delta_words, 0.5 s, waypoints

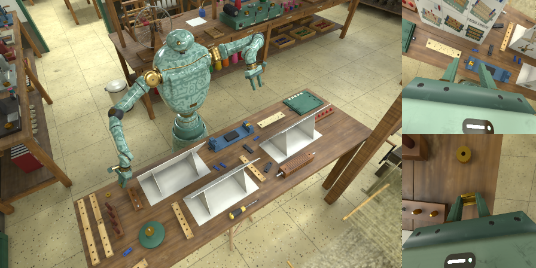R -566 1259 737, -32 89 -33, -74 -1 68, 30. L 304 921 1210, 28 88 -37, -77 -2 -64, 46. Base. Camera 1279, -4 74 67, 100 6 0

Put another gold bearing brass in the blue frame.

R right 28 up 61 away 13 ccw 5 close 9 L right 0 B500500500
